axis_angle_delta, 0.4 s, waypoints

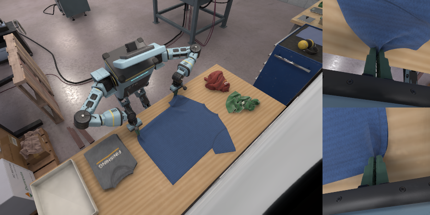R 408 -233 47, 27 -1 -96, -1 -100 1, 3. L 321 248 91, -6 1 -100, 0 -100 -1, 4. Base. Camera 1030 -462 1207, -48 36 -80, 64 77 -3

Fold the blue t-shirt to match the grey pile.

right position: 2.1 0.0 1.8; rotation: -0.02 1.00 -0.01 6.8; gripper: 0.0
left position: 5.3 0.0 4.1; rotation: -0.03 1.00 0.04 0.8; gripper: 0.0
base: 0.0 0.0 0.0
